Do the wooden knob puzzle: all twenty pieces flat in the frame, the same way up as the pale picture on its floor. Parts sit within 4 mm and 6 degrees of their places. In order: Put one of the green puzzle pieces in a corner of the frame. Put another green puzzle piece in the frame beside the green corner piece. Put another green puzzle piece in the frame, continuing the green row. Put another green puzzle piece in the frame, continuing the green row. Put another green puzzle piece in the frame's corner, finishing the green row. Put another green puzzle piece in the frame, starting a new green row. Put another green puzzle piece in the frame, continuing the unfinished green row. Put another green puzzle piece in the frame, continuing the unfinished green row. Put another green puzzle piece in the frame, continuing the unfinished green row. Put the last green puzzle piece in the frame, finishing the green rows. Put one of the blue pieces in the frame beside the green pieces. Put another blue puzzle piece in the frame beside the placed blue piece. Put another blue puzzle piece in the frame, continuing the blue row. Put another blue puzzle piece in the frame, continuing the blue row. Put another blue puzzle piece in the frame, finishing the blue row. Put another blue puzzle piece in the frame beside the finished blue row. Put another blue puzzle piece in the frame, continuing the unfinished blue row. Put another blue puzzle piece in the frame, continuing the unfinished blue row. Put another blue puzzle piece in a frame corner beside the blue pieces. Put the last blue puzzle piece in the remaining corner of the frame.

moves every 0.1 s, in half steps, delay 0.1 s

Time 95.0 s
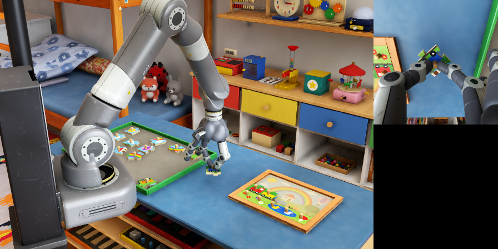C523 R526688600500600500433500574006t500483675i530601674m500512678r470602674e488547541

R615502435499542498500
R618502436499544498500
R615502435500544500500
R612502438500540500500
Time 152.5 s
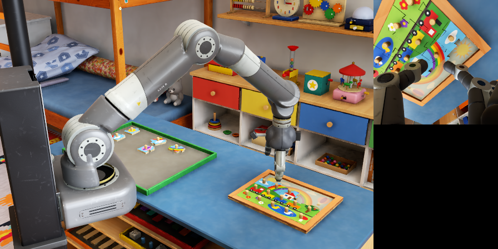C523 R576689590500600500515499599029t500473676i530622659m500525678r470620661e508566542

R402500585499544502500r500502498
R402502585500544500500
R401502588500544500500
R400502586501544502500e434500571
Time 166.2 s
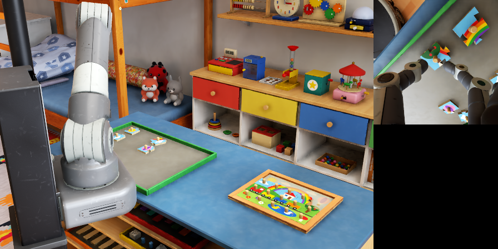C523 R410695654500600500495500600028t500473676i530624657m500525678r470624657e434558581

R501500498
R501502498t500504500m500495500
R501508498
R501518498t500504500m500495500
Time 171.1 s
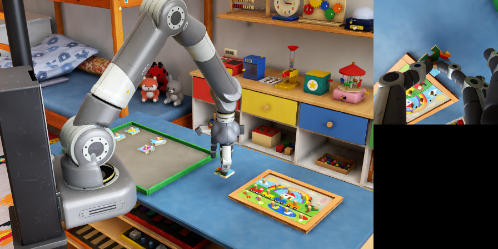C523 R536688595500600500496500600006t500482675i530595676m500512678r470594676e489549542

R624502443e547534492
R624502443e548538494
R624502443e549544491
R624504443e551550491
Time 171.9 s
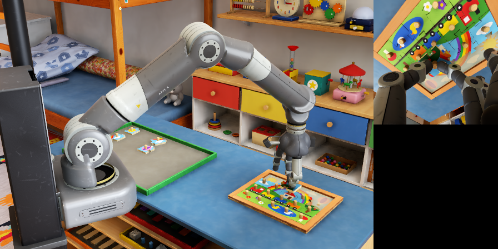C523 R589688570499600499496500600006t500482675i530595676m500512678r470594676e514569532

R568518468e528548503
R552524476e520542507
R532524488e513528511
R514522492e505514511
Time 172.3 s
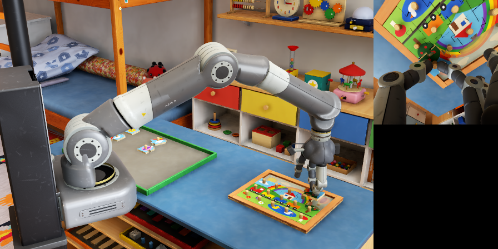C523 R604692563499600500496500600006t500482675i530595676m500512678r470594676e522581530

R507512496e499502511
Re495496512
hold
hold
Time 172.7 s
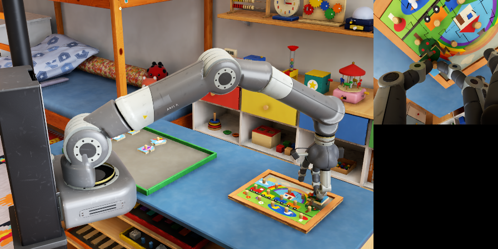C523 R607694562500600500496500600006t500482675i530595676m500512678r470594676e523584529

hold
hold
R500504500
hold
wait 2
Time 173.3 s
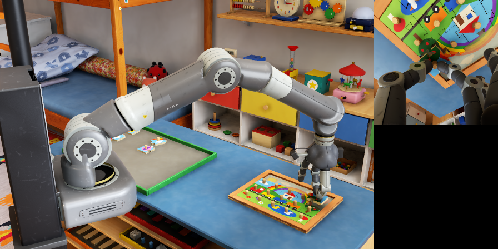C523 R606694562500600500496500600006t500482675i530595676m500512678r470594676e523584530

R501512498
R501520498500502500500
R502522499
R502520499
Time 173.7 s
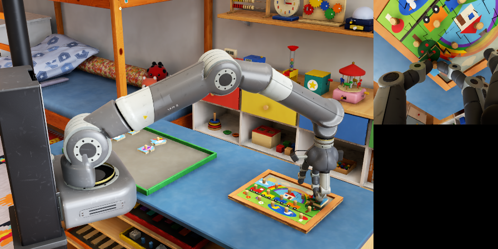C523 R606697562500600499497501600006t500482675i530595676m500512678r470594676e524585530

R502516499
R501514498
R501514498
R499514498
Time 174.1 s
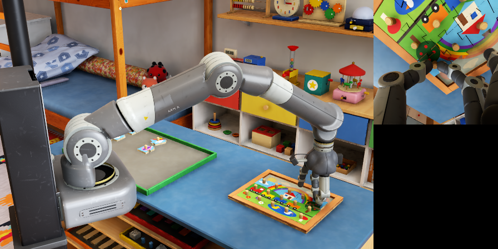C523 R606700562500600499497501600006t500482675i530595676m500512678r470594676e524587530

hold
R502504499
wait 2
Rt500508497m500489496
R501504498t500503499m500496499
Rt500499500m500501500
Rt500498500m500502500
R502502499t500497500m500503500
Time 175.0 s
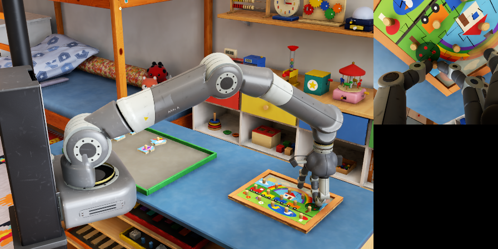C523 R606701562500600499497501600009t500481675i530595676m500513678r470594676e525587530

R502500499t500496500m500504500
R500490500t500491500i500513493m500510500r500514493
R496476501t500494500i500520489r500517491
R484458510502504501500i500518490r500520488
R467448525501508502500i500516489r500514490
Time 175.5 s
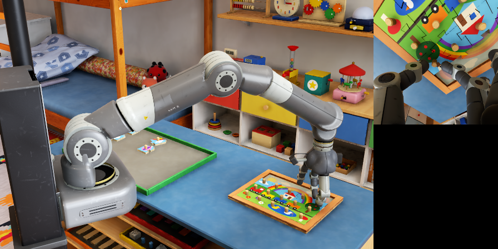C523 R606698562500600499497501600024t500474675i530606670m500522678r470605671e524585530

R437456545500514500500i500511492r500511492
R411476564500520500500i500508493r500508494
R397490574500524500500
R392498578499526502500i500502498r500504497
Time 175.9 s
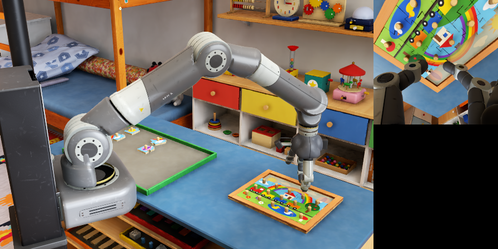C523 R593689572501600500507500600028t500473675i530622659m500524678r470621660e515572534

R389502581499526502500
R391502580501524502500
R390502578501524502500
R390500578501524502500
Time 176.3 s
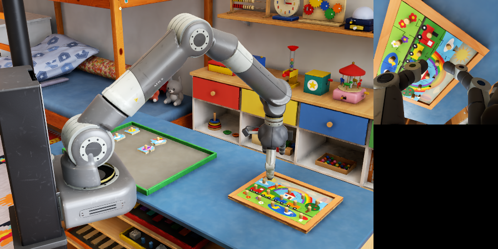C523 R569689590500600500527500596028t500473675i530625657m500524678r470625657e503562543

R391502580500524500500
R390502578500526500500
R390502578501526502500
R390500578501524502500
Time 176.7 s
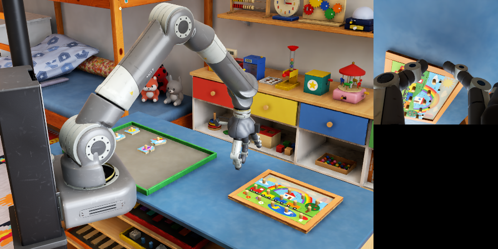C523 R545689609501600500545500589028t500473675i530624657m500524678r470625657e491556554

R393500580501524502500
R391502580500524500500
R390502578500524500500
R388502579501524502500
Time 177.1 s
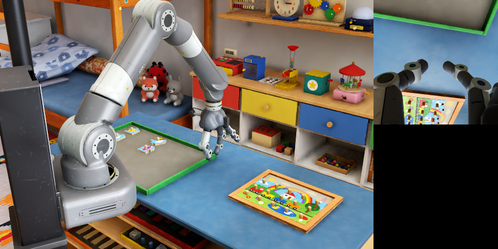C523 R521688627500600499561500579028t500473675i530624657m500524678r470625657e479554564

R390502578502526501500
R392502578502526499500
R391500580500524500500
R390502578500524500500
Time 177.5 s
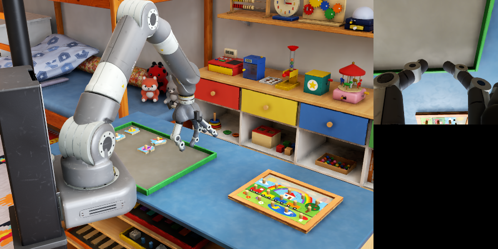C523 R497689645500600500576500565028t500473675i530624657m500524678r470625657e466556573

R390502578502524499500
R390500578502524501500
R390500578501524502500
R391502580500524500500
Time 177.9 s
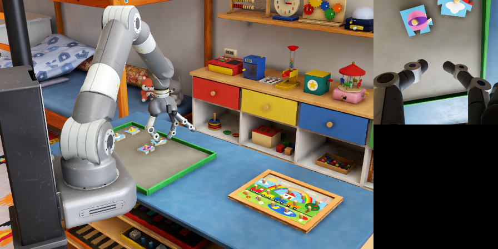C523 R473688664500600500587500550028t500473675i530624657m500524678r470625657e453561583

R390502578502524499500
R390502576502526499500
R394500575502524501500
R397502572502522501500
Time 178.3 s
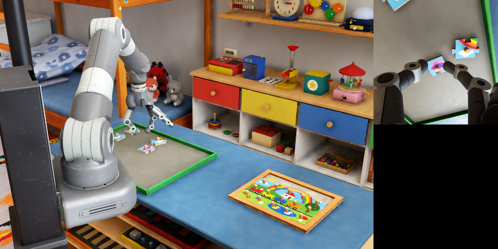C523 R449688682500600499595500532028t500473675i530624657m500524678r470625657e439572592

R409506565502520499500
R422510551502518499500
R441518536502514501500
R459526523501510502500
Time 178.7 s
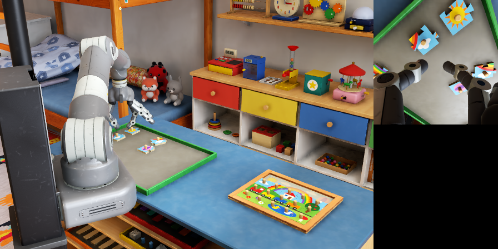C523 R428689697501600499599500516028t500473675i530624657m500524678r470625657e429589600

R478528512
R492524502
R500512494
hold
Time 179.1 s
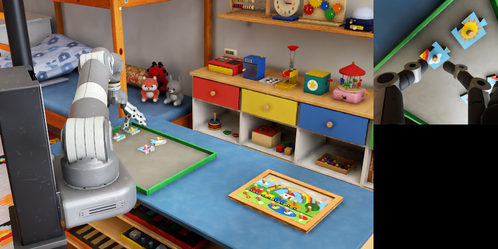C523 R422695702500600498599500511028t500473675i530624657m500524678r470625657e427601604

R502500493502500499500
hold
R502502491t500503500m500496500
R502508491t500504500m500495500
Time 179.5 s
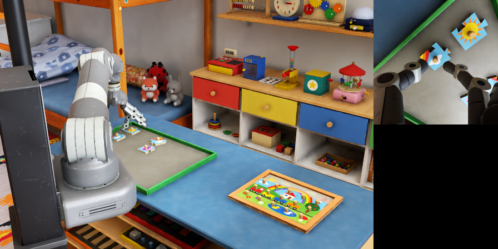C523 R422695702500600499599500512028t500473675i530624657m500524678r470625657e427600604

R500518494
R500524494t500504500m500495500
R502524491t500504500m500495500
R504516491m500495500
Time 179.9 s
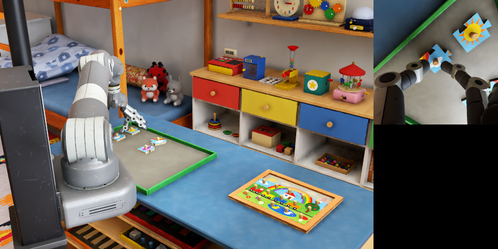C523 R422698702500600499599500512019t500477675i530624657m500519678r470625657e427603604

R502512493t500504501m500495500
R502506493m500495500
Rt500504500m500495500
Rt500501499m500498499
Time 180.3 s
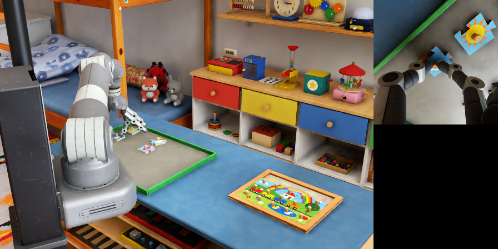C523 R422701702500600499599500512010t500481676i530624657m500514678r470625657e427604605

Rt500505498i500497502m500492496r500498502
Rt500509496i500493506m500486493r500494505
Rt500511495i500492506m500483492r500491507
R502496491t500511496i500492506r500492506
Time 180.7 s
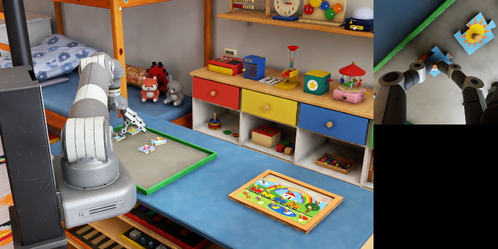C523 R422701702500600499599500512007t500482675i530620661m500512677r470621660e427604604

R502486491i500492506r500492506
R502474491i500492505r500492505
R502466493i500492505r500492505
R502468493i500492505r500492505
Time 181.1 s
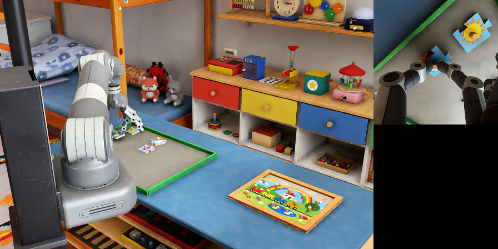C523 R422697702500600500599500512006t500483675i530610668m500512677r470610668e427602604

R502476491i500493504r500492505
R502486491i500493504r500492505
Ri500493504r500492504
hold
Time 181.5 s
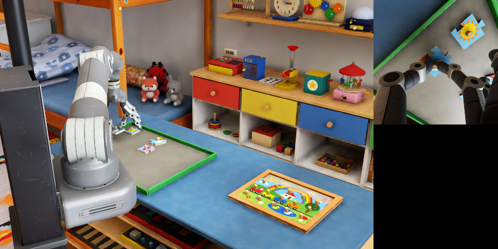C523 R422692702500600500599500512006t500483675i530602672m500512677r470602673e427599603

Ri500494503
Ri500496502r500497501
hold
R502500491
R502498491
hold
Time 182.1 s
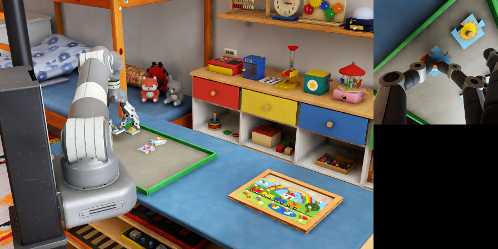C523 R422693702500600499599500512006t500483675i530594676m500512677r470595676e427599603

hold
hold
R509496487500498500500
R520488482500496500500
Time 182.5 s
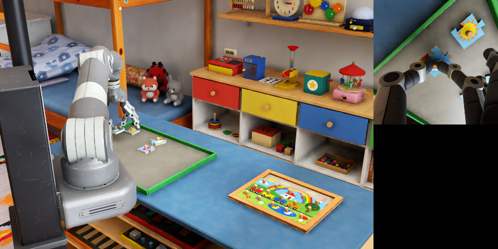C523 R422692702500600499599500512006t500483675i530594676m500512677r470594676e427599603

R536484472502492499500
R553486464502488501500
R575488454501482502500
R591492443500478500500
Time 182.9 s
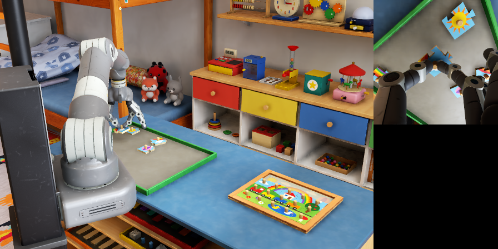C523 R431689696500600500598500519006t500483675i530594676m500512677r470594676e430589600

R603496436500474500500
R610498430500472500500
R616500429498472501500
R614502429498472501500
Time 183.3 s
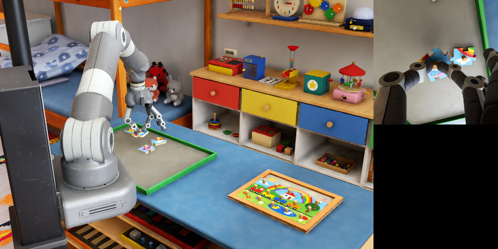C523 R453688682500600501592500539006t500483675i530594676m500512677r470594676e441573593

R612502430499472498500
R612500430499472498500
R612498430498472501500
R614500429498472501500e551496483
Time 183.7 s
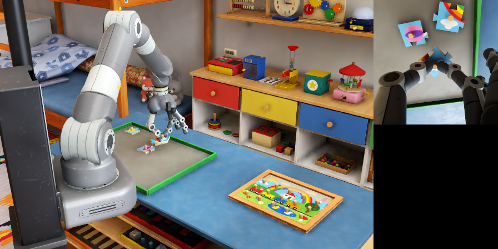C523 R477688667500600501581499558006t500483675i530594676m500512677r470594676e454565585

R614502429498470501500
R612502430498472501500
R614502429500472500500
R614502429500472500500
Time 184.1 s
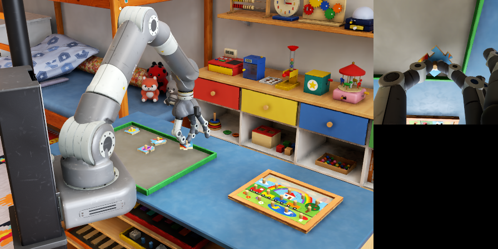C523 R502688651500600500566500575006t500483675i530594676m500512677r470594676e467561577

R612500430500472500500
R612500430500472500500
R612502431500472500500
R614502431500472500500
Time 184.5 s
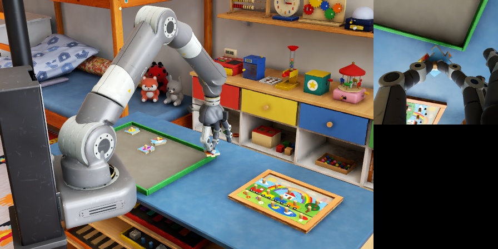C523 R526688636500600500548500588006t500483675i530594676m500512677r470594676e481560568

R614502429499472498500
R612502430499472498500
R612502430500472500500
R612502431500472500500
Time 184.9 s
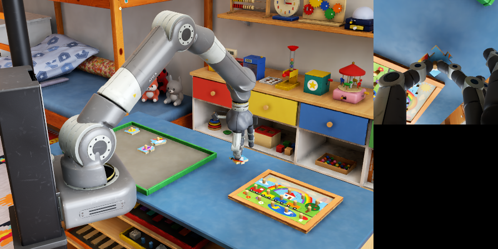C523 R548688622500600500531500595006t500483675i530594676m500512677r470594676e494563560

R608504432500472500500
R603502436500474500500
R593506443499478498500
R579512453499480498500
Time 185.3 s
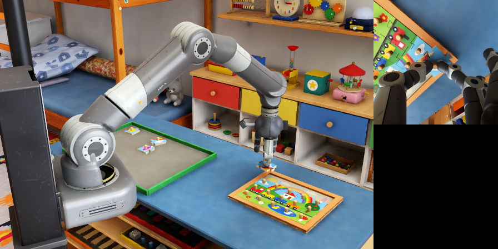C523 R574688606500600500508500600006t500483675i530594676m500512677r470594676e506570551

R559518464500484500500
R544524472500490500500
R528524482499494498500
R513520493
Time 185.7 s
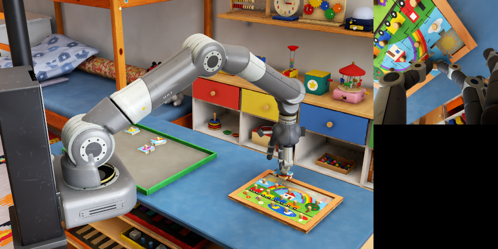C523 R586692598499600500497500600006t500483675i530594676m500512677r470594676e514578547

R503512497
hold
R501500498502498499500
R501500498
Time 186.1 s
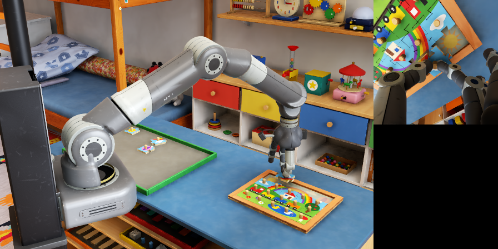C523 R587694598500600500496500600006t500483675i530594676m500512677r470594676e515580547

R501502498500500500500
R499504498
R499512498
R499520498
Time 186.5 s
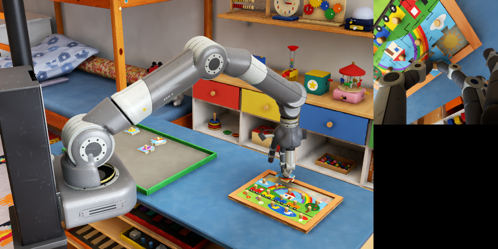C523 R587694598500600500496500600006t500483675i530594676m500512677r470594676e515579547

R501522498
R501518498
R501516498
R499516498
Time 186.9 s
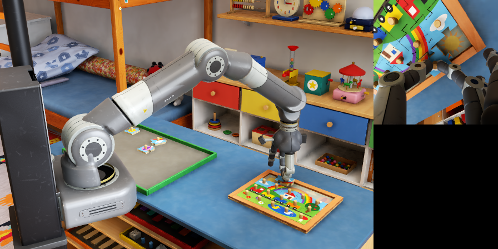C523 R587698598500600500496500600006t500483675i530594676m500512677r470594676e516581547

R501514498
R501512498
hold
hold
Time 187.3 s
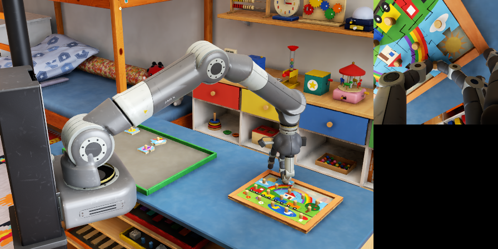C523 R587701598500600500496500600006t500483675i530594676m500512677r470594676e516583548

hold
hold
R499504498t500505498m500492497
Rt500499500m500499500
Rt500498500m500501500
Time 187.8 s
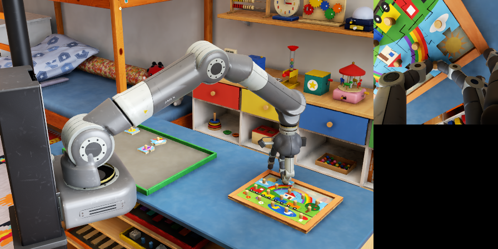C523 R587701598500600500496500600007t500482675i530594676m500513678r470594676e516583548

R502502499t500497500m500502500
R502500499t500496500m500504500
R501498498t500492500i500509496m500510500r500509496
R499490498i500519490r500519490
R496478499t500496500i500519489r500520488
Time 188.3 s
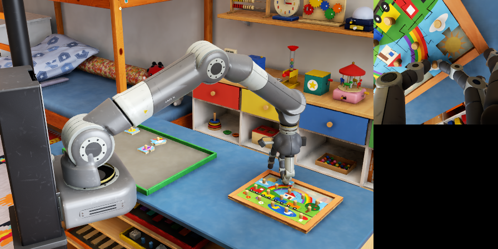C523 R587700598500600500496500600017t500477675i530596676m500518678r470597675e516583548

R483460505500496500500i500515490m500503500r500516489
R464450512501490502500i500511491r500512491
R432456524501482502500i500509492r500509493
R403472533500476500500i500506494
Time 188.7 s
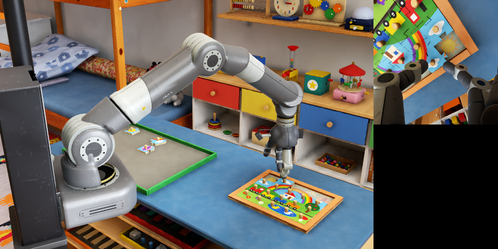C523 R583692599500600500492500600027t500473675i530618663m500524678r470619662e513576547

R384488539498472501500i500504497r500502498
R378496540498470501500
R379502542501470502500
R377502542501470502500r500503497
